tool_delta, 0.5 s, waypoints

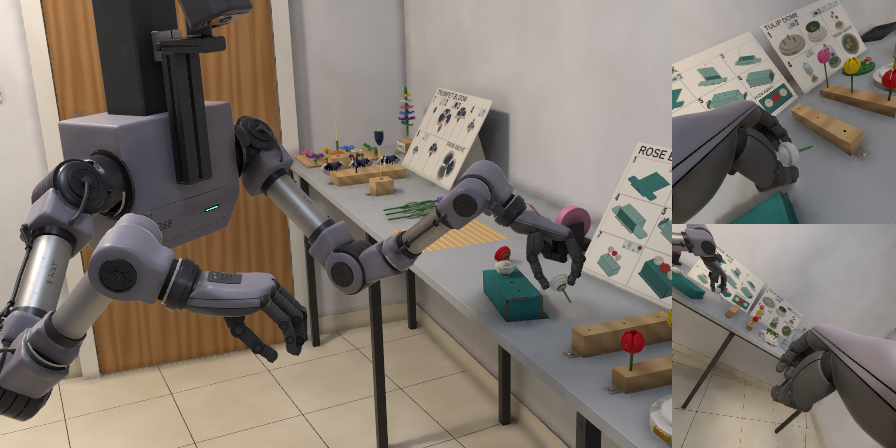R -96 429 927, 42 91 3, 90 -42 7, 19, tips 15 30 124, 22 64 125, 5 64 126, -12 64 122, -32 65 109. L 370 528 1356, 12 96 -26, -99 13 3, 29, tips 15 -24 124, 22 -68 125, 5 -69 125, -12 -42 58, -28 -39 52. Base. Camera 1419, -2 28 96, 100 6 0

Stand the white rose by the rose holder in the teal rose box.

R500500500t500500500i500501500m500499500r500500500 L484520478505467558484t501494499i500504499m500503500r500500500l500500500 B500500500
